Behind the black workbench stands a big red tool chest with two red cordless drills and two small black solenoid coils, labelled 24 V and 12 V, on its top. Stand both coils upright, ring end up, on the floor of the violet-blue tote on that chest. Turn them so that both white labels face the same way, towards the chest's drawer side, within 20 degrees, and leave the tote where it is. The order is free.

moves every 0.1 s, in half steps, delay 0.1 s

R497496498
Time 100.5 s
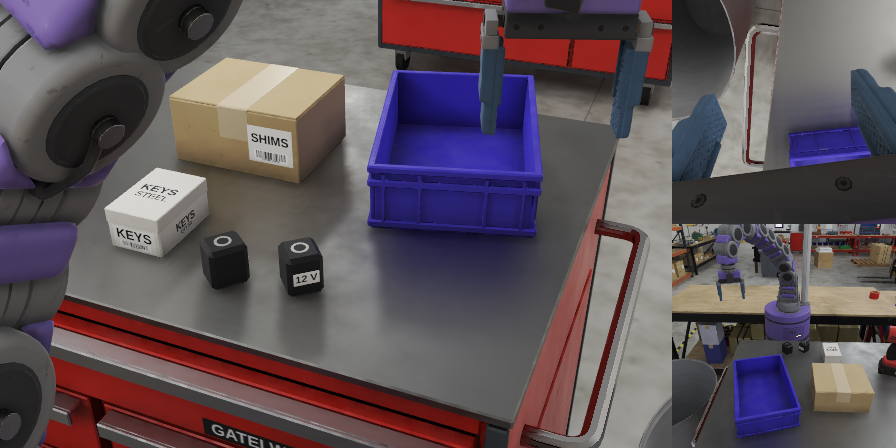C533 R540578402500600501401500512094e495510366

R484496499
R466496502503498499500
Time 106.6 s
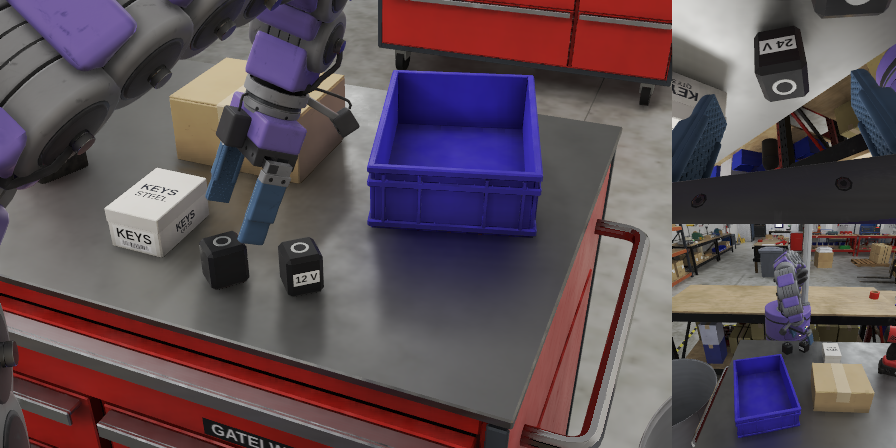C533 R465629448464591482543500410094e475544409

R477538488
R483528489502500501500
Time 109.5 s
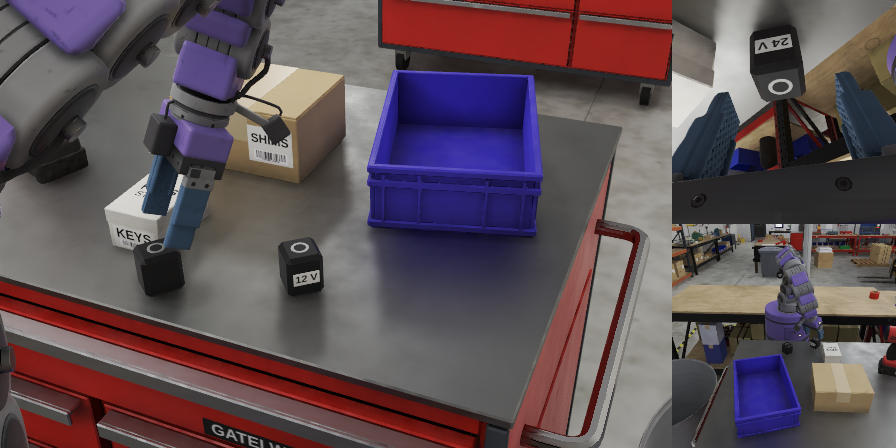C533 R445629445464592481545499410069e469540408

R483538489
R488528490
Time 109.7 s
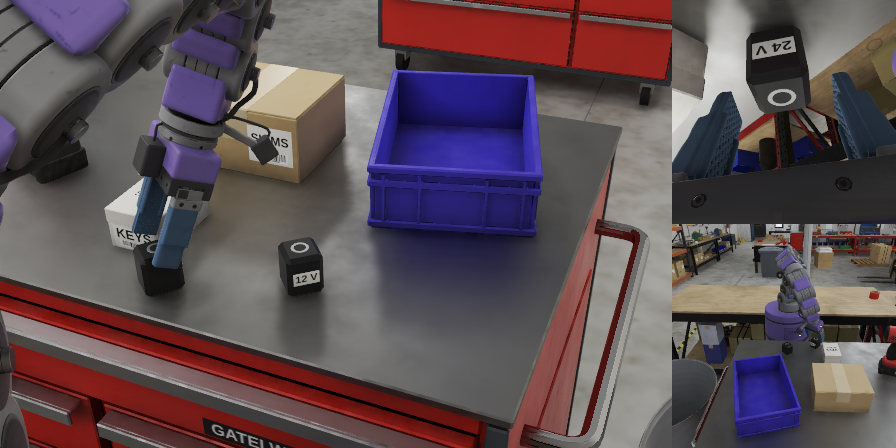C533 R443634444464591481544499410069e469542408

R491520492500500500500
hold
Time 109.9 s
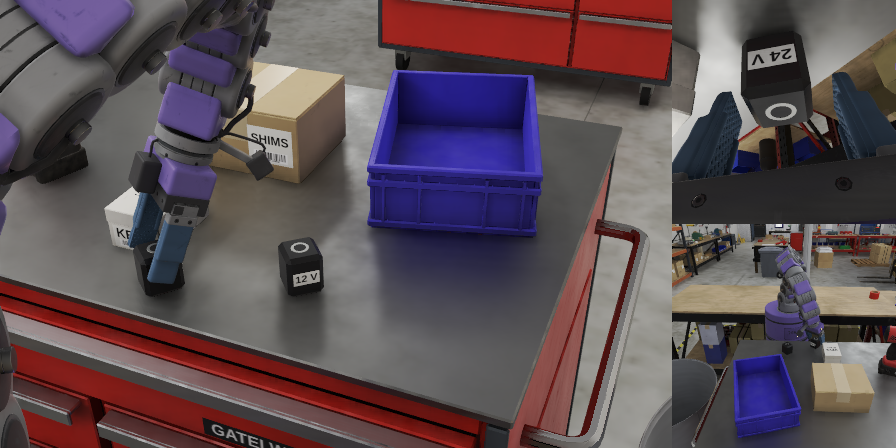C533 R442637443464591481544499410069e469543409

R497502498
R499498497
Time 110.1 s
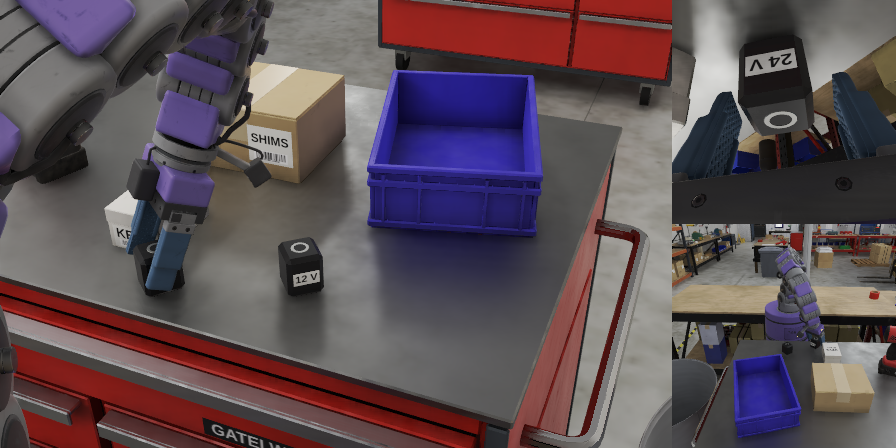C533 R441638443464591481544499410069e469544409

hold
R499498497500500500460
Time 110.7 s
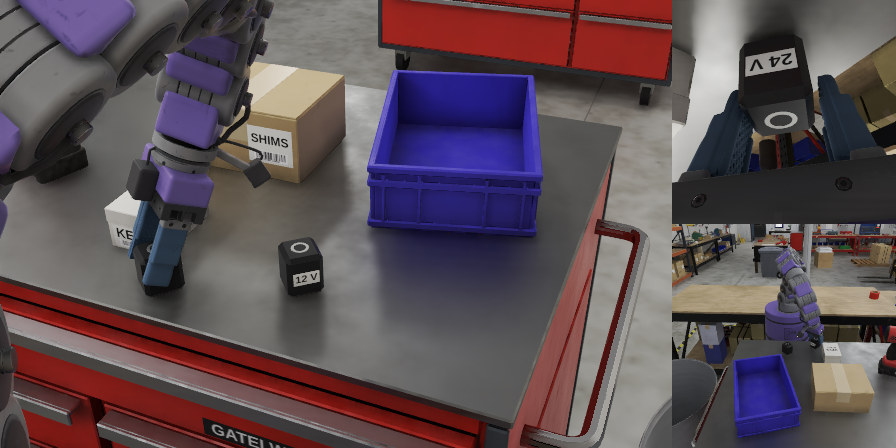C533 R441638443464591481544499410046e469544409

R499498497500500500490
R499494497502500501490
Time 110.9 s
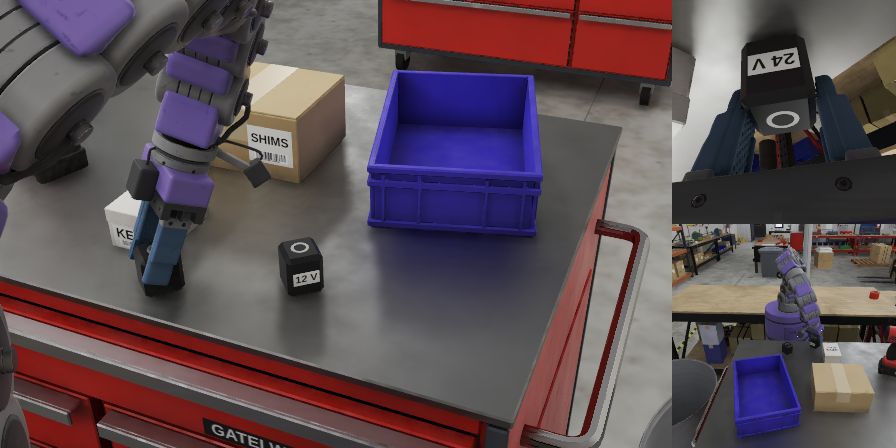C533 R441638443464591481544499410046e469544409

R499478497502500501490
R501456498502500501500
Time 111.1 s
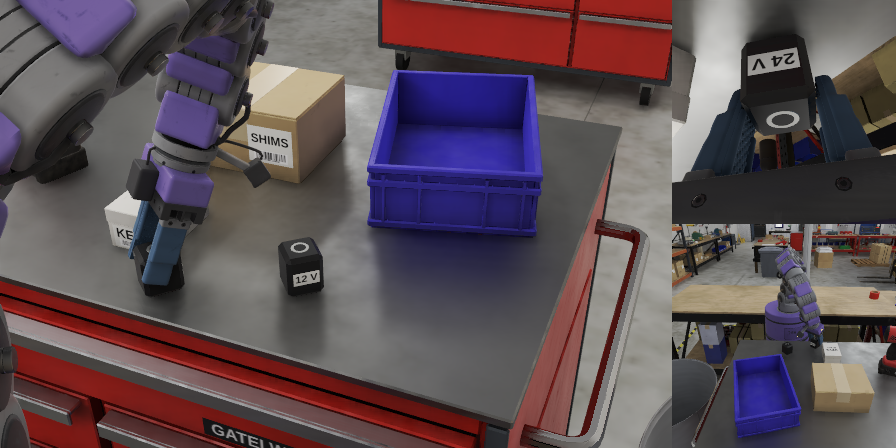C533 R441637443464591482544500410046e469543408

R502432501502506501500
R504414505500514500500
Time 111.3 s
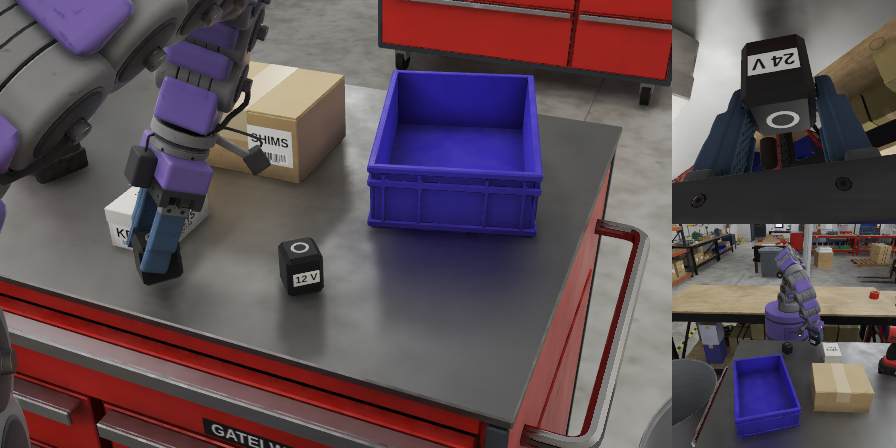C533 R441630443463591483543501410046e469539405

R515410510500528500500
R529416521500540500500
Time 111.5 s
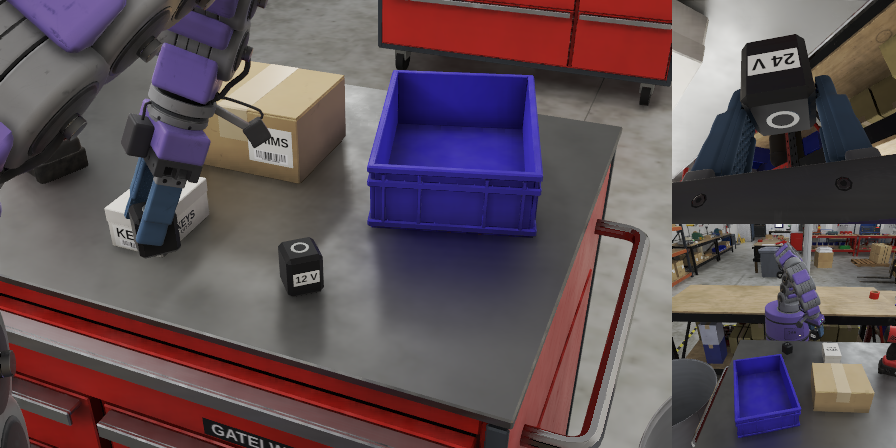C533 R443620444462592487534500406046e470533402

R546434532500552500500
R559454542500560500500
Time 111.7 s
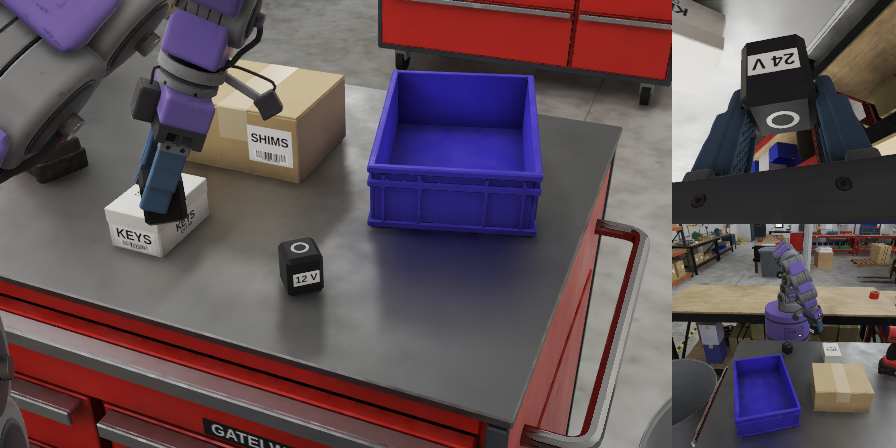C533 R447613448460592494516500401046e472530398

R569474548500562500500
R573488549500562500500
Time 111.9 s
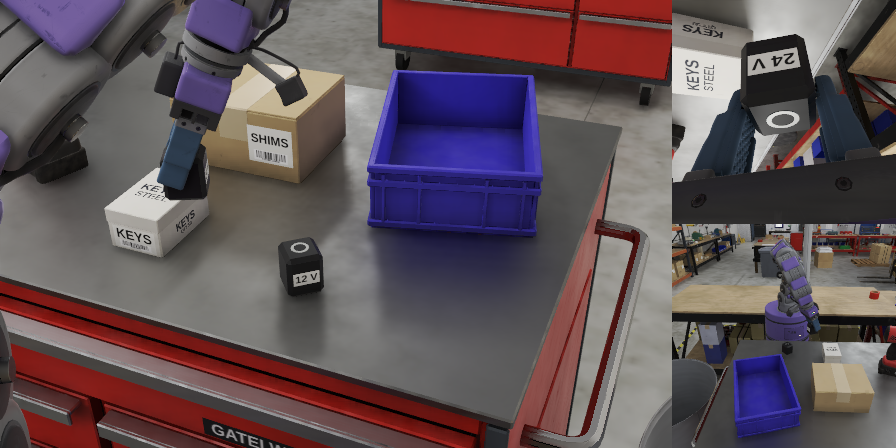C533 R455610453460591503493500400046e475529397

R573496549500562500500
R576496548501562498500
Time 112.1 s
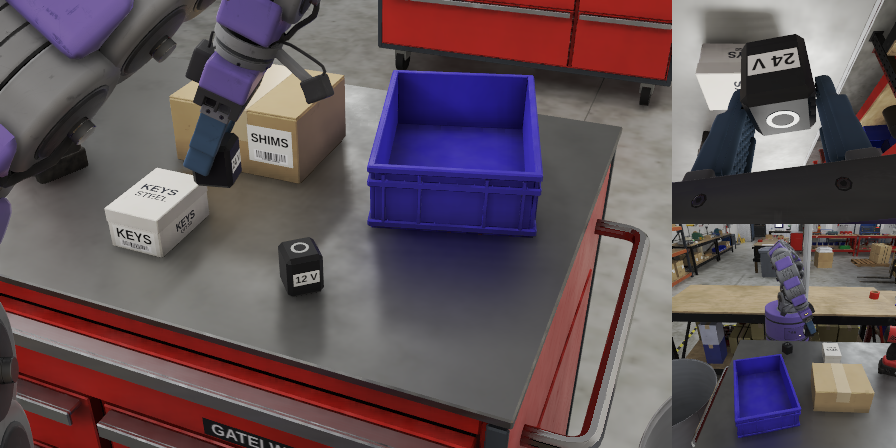C533 R463610458461591512470499405046e478530397

R578496549501564498500
R576498548501564498500
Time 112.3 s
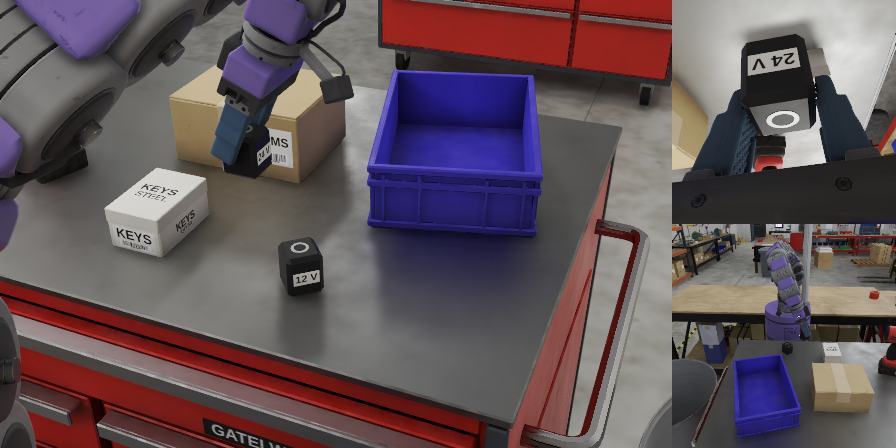C533 R471609464465591521448499414046e480531398

R576500548501564498500
R576498548501564498500
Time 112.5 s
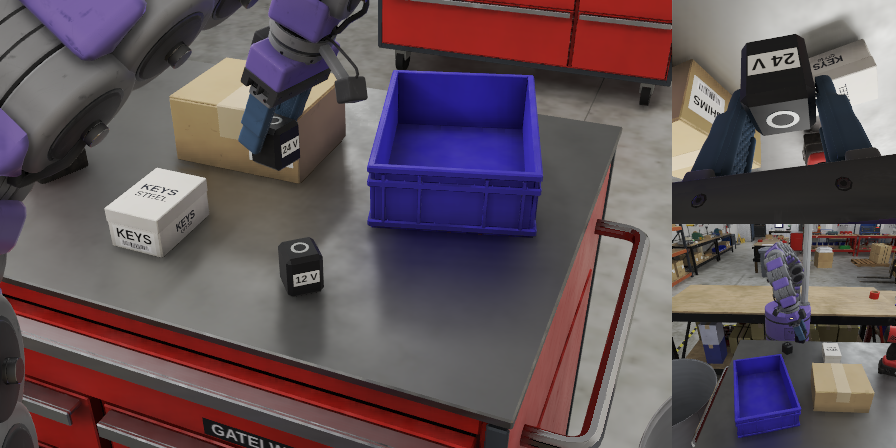C533 R480610470471591528430499429046e482532399

R576498545501562498500
R579496547501562498500
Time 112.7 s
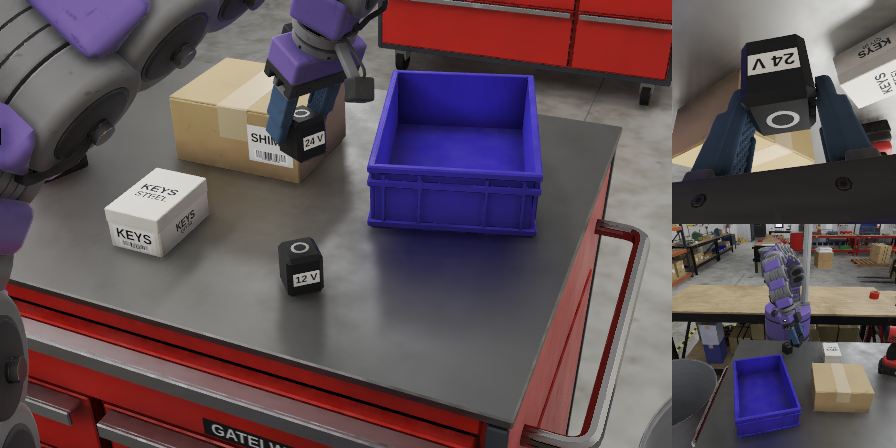C533 R488610475478591534415499447046e482533401

R579498547501562498500
R577500546502564497500
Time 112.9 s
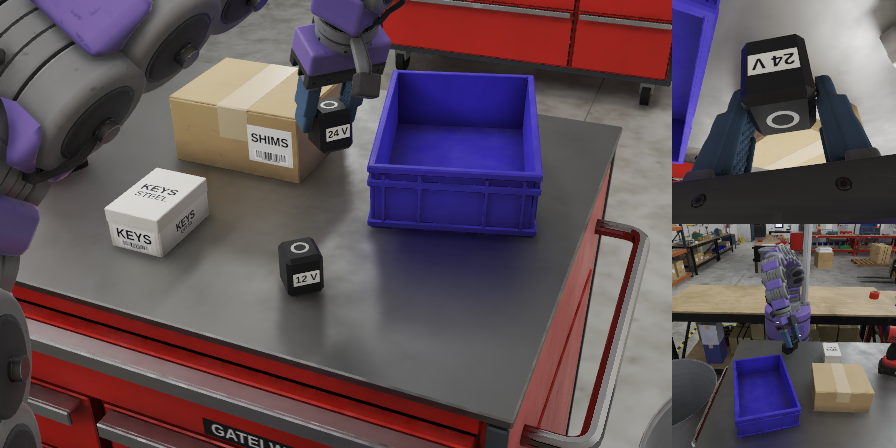C533 R497610480486591538405498468046e482535405

R578496545502564497500
R578498542501564498500
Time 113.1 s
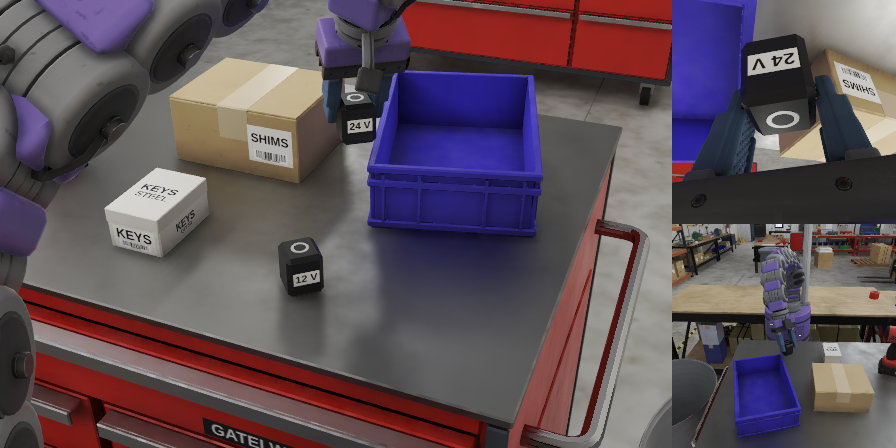C533 R505609485495591540400499491046e482537409

R578498545499562497500
R578500545499558497500e493550571
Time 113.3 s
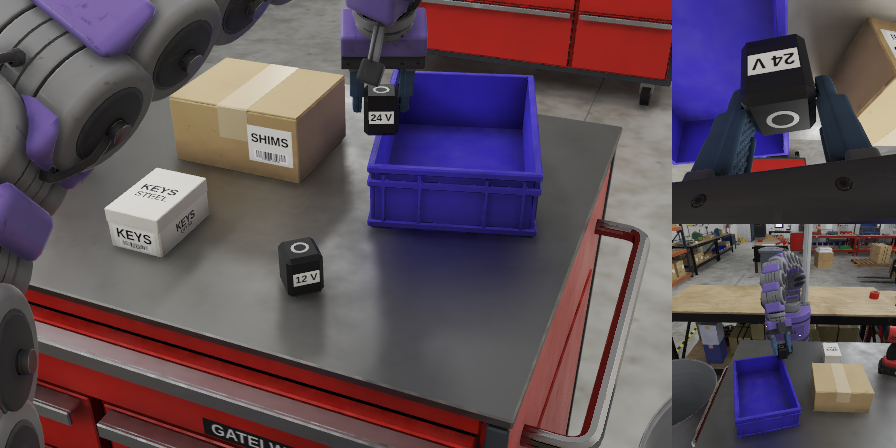C533 R514609490504592540401498514046e480542416

R575500542500546496500e511550566
R571502537501534498500e529558559
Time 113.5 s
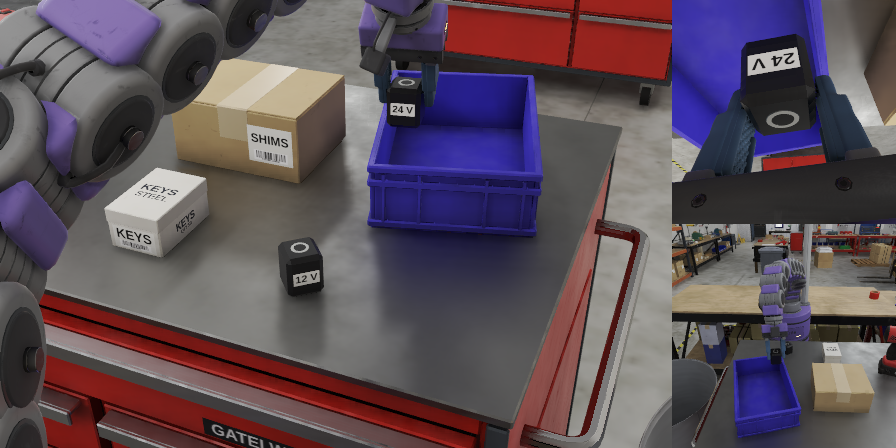C533 R522609495512592538405500532046e481547422

R558510532503520499500e537564547
R539520524503510499500e532570539
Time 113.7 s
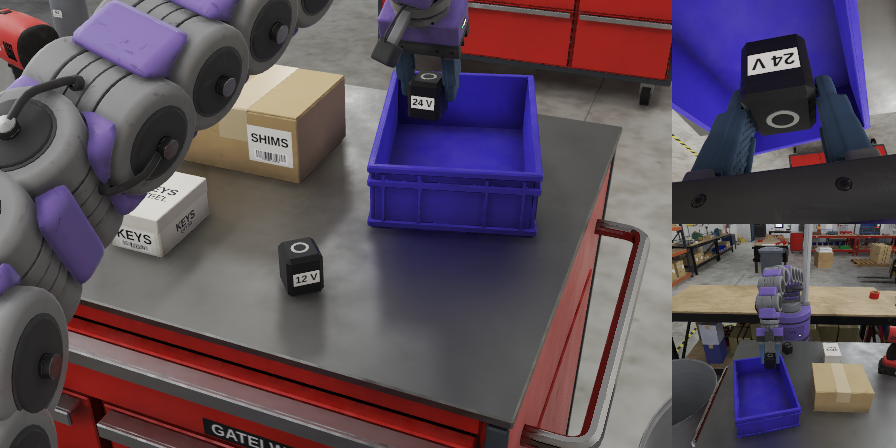C533 R529610499515592537408499540046e485553428

R520514513e518554523
Re509526513
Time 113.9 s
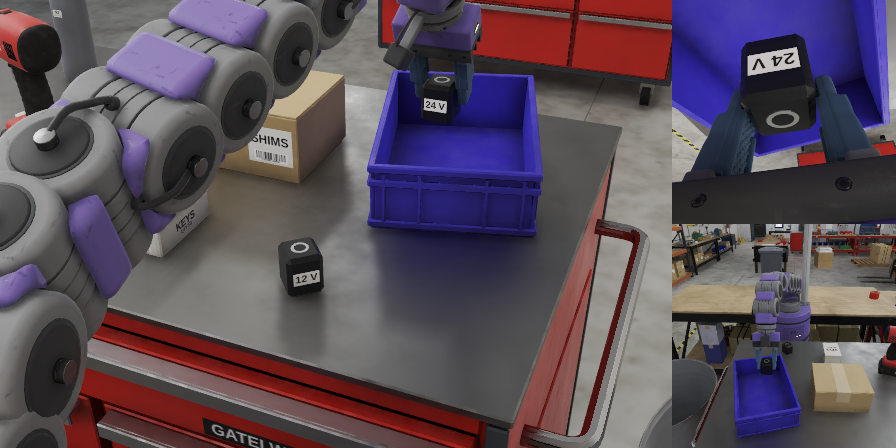C533 R532613501516591537409499542046e487558430

hold
hold
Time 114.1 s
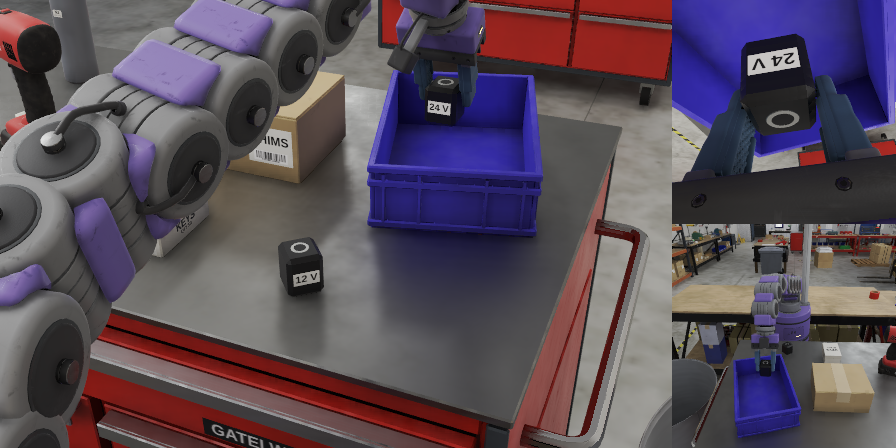C533 R532613501516591538409499541046e487558430

hold
hold
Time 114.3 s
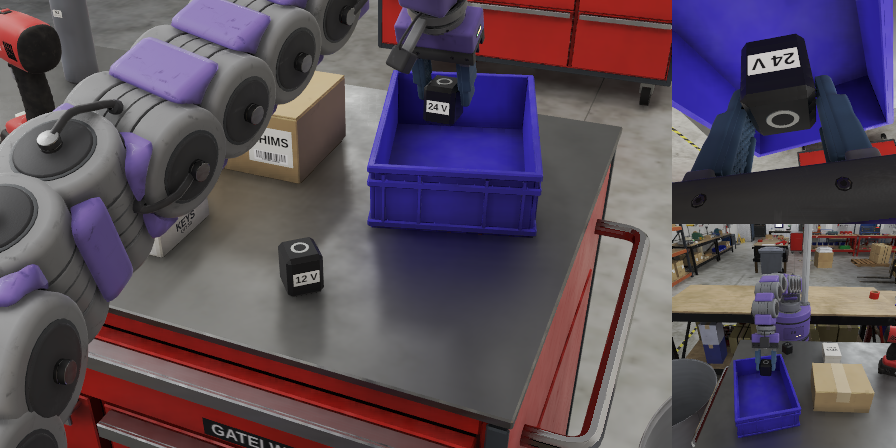C533 R532613501516591538409499541046e487558430

R498496496
R495496497
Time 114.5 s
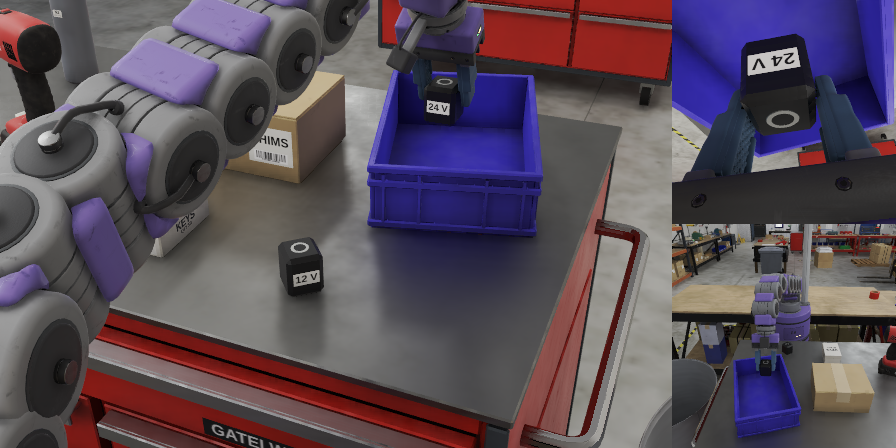C533 R532613501516591538409499541046e487558430

hold
hold
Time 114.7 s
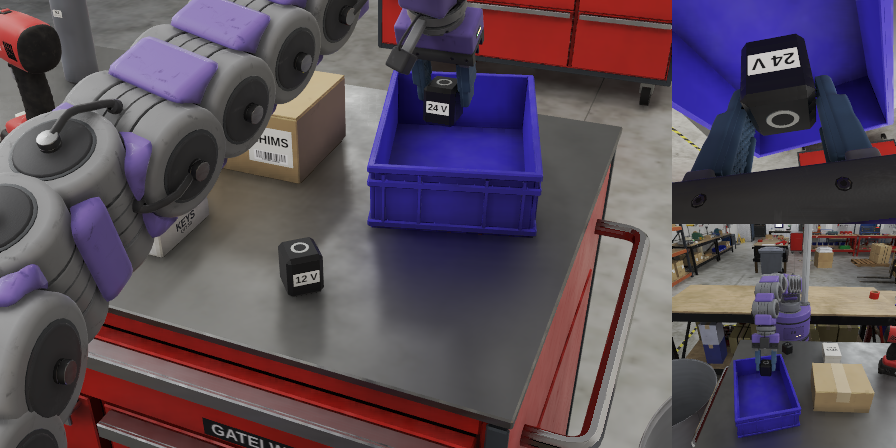C533 R532613501517591538409499541046e487558430

hold
R502514501498500499500
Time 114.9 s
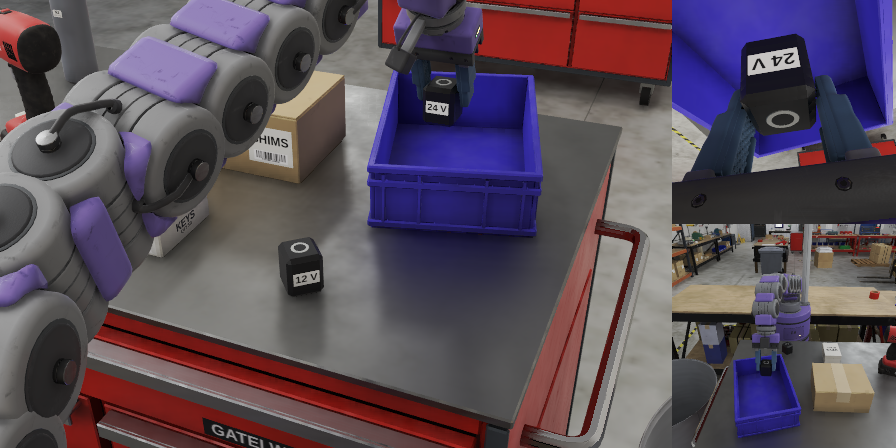C533 R532613501516591538409499541046e487558430

R506534506
R510554514
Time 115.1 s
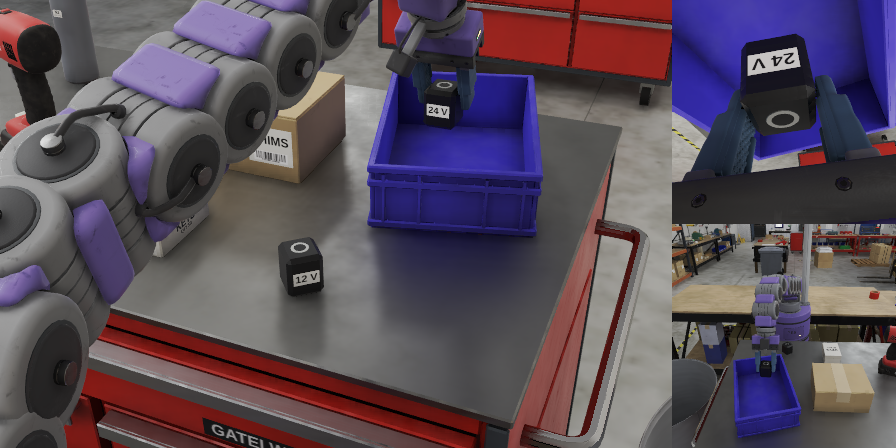C533 R533617502517592537409500541046e488562431

R510560514
R510560511
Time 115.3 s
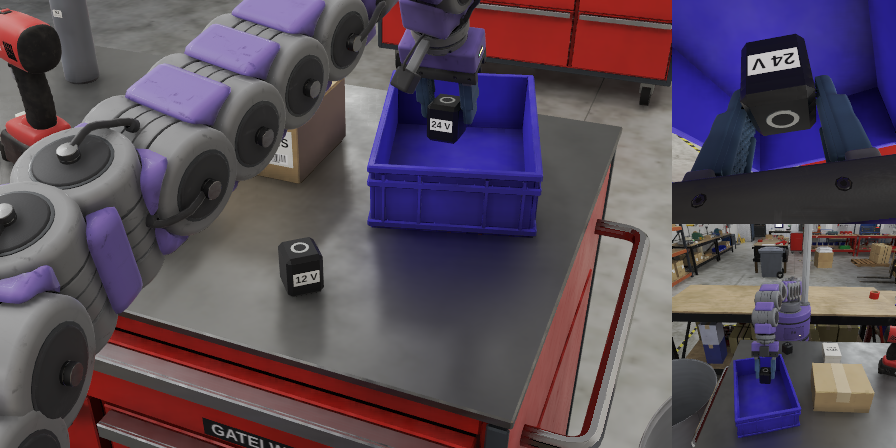C533 R534624504517592536409500541046e489569433

R508552510
R504538505
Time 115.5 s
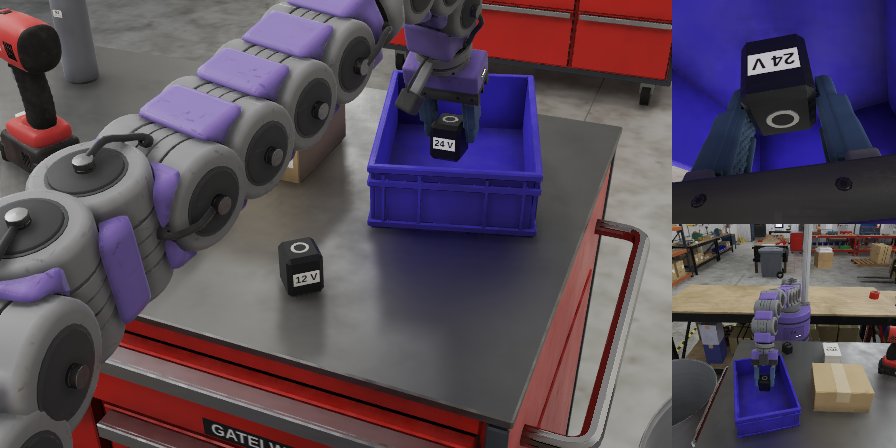C533 R536630506517592537409500541046e491575435

R501534498
R497524498
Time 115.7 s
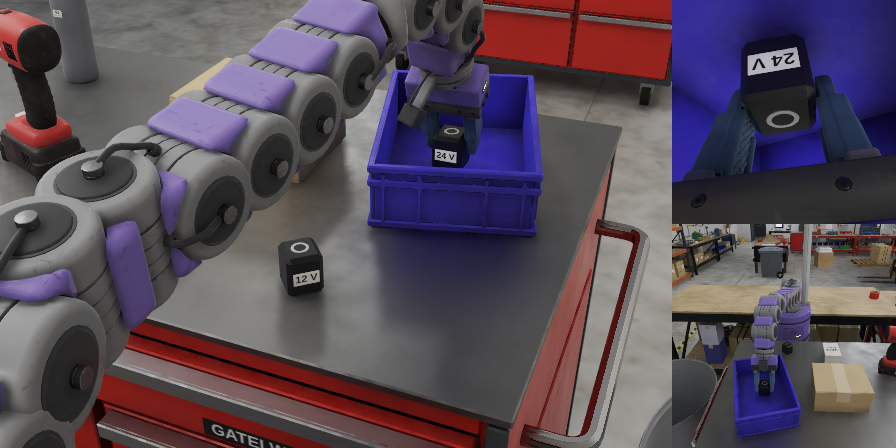C533 R536635506517592537409500541046e491577435

R498514496
R498506496
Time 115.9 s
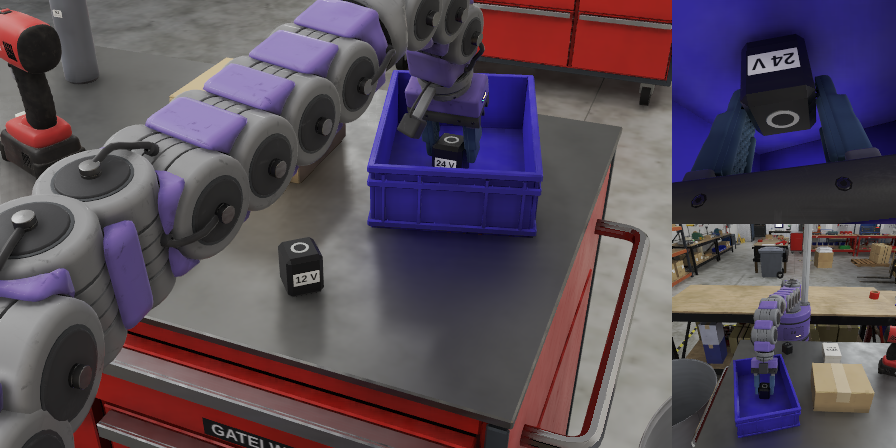C533 R536636507517591537409500541046e491577435

hold
R498506496
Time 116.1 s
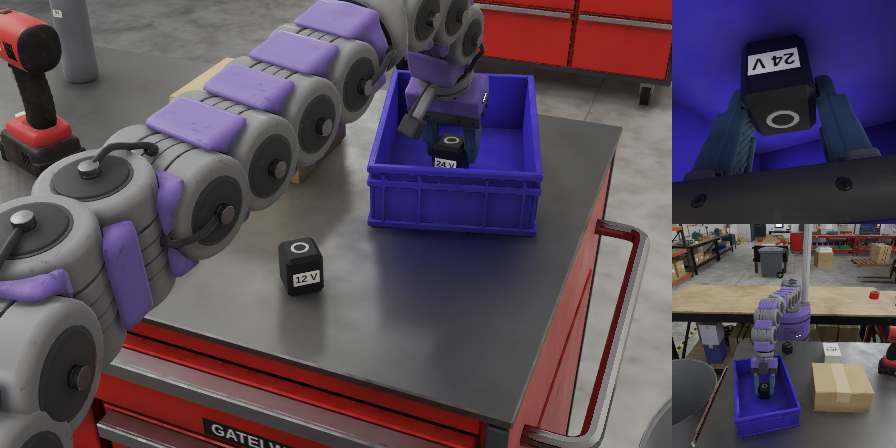C533 R536636507517591537409500541046e491578435

hold
R497496498500500500500
hold
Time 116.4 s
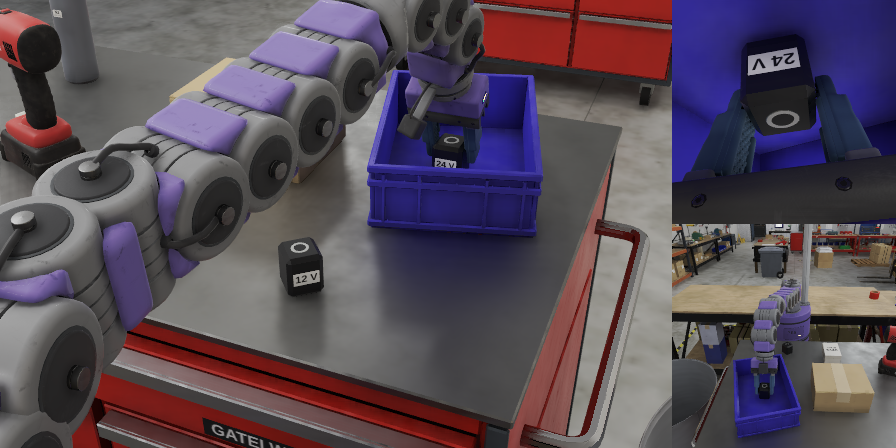C533 R536636507517591537409500541046e491578435

hold
hold
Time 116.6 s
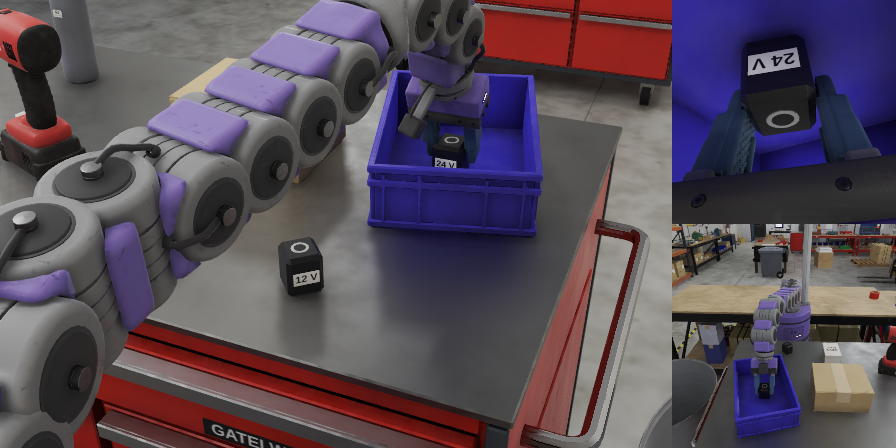C533 R536636507516591537409499541046e491578435

hold
hold
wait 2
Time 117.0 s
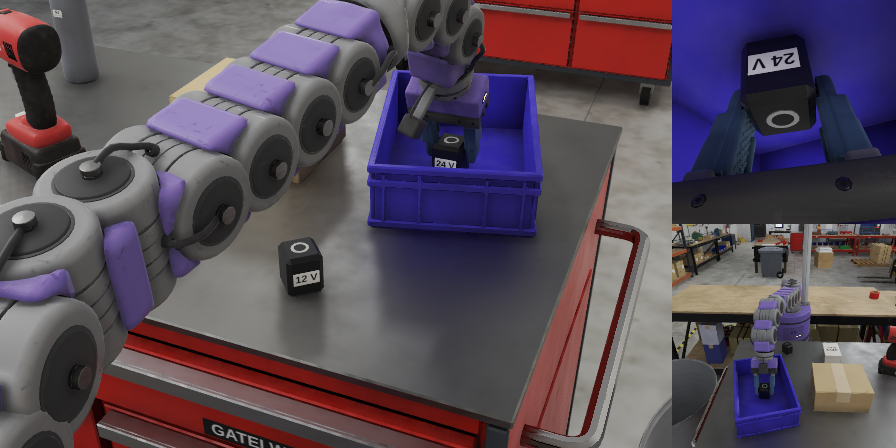C533 R536636507516591537409499541046e491578435

R497496498500500500520
hold
hold
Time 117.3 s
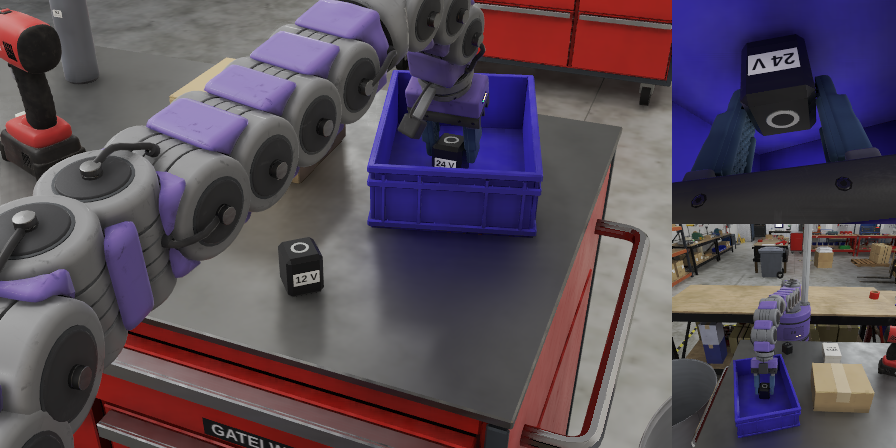C533 R536636507516591537409499541050e491578435

hold
hold
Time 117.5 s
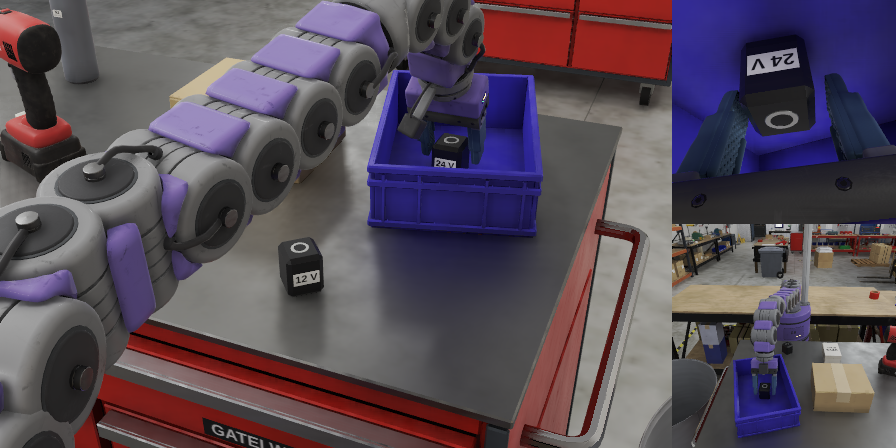C533 R536636507516591537409499541066e491578435

R495484492
R494466487499502497500
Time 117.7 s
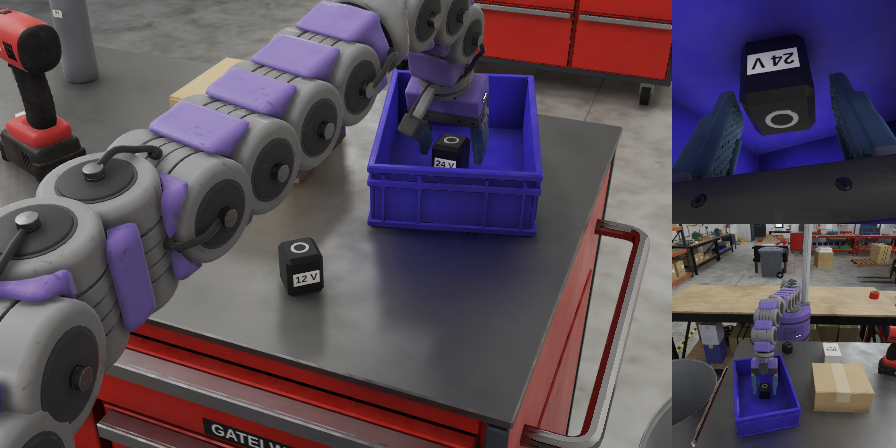C533 R536636507516591537409499541066e491577435

R488440481
R482418477498500499500
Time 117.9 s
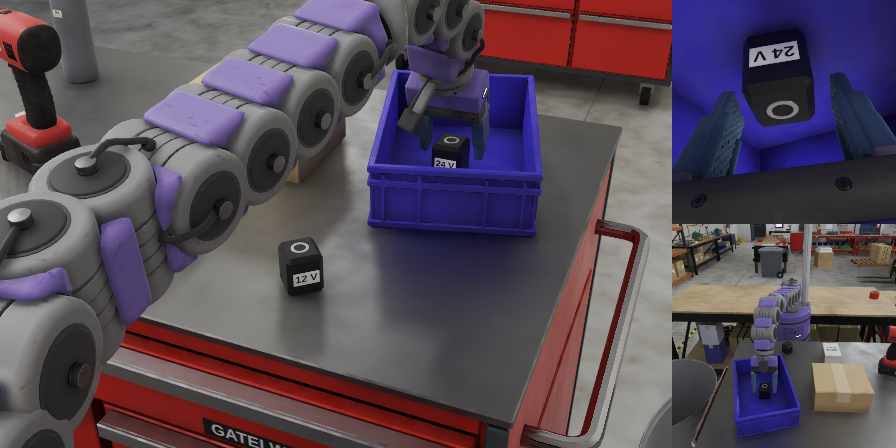C533 R536632505517591537409500542066e489571434

R480412468498498499500e481448488
R473432457497494501500e476450482
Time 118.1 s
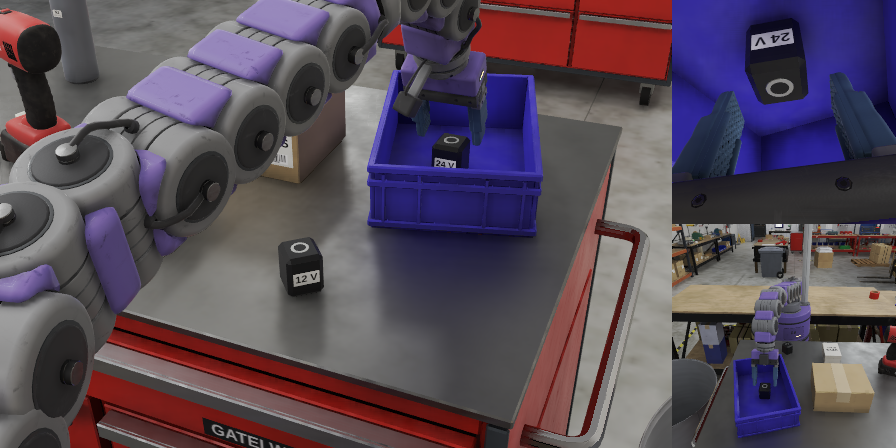C533 R534623503517591537409500542066e487563431

R465446454494492501503e474446474
R462462448494488501500e474454470
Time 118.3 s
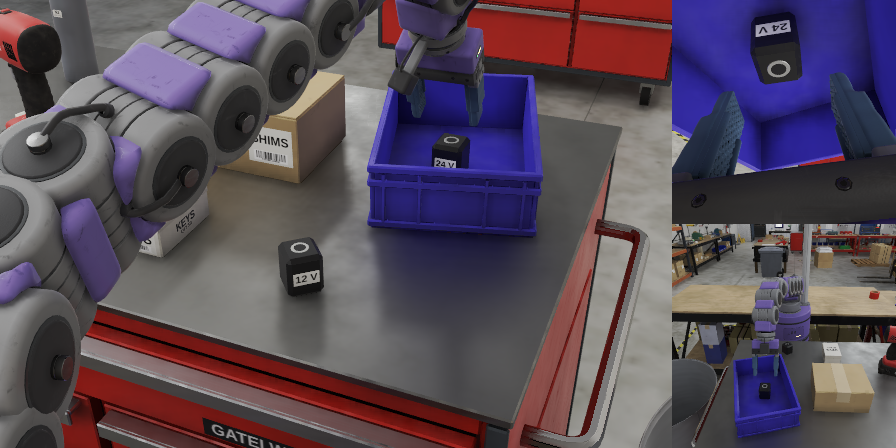C533 R531617499516592537408500539066e484555427

R457480440493484503500e482454461
R453492435491480504505e490456456
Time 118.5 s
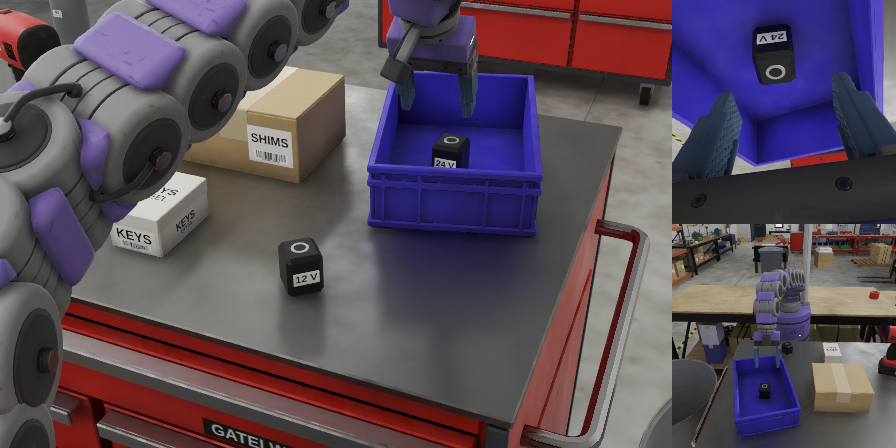C533 R527614493514592536406500534069e482550422

R451492431489476503500e489460453
R449496428489476503500e496462446
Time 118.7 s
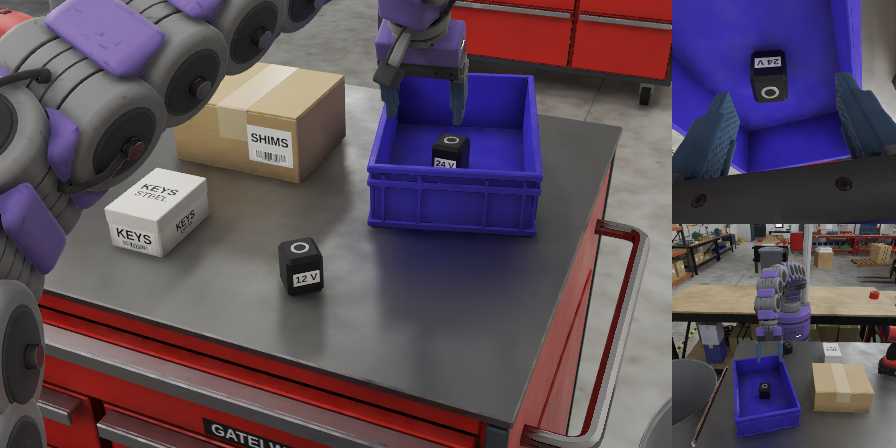C533 R522613486510593535404500527074e481544415

R442500423489474503505
R438496414489472503500
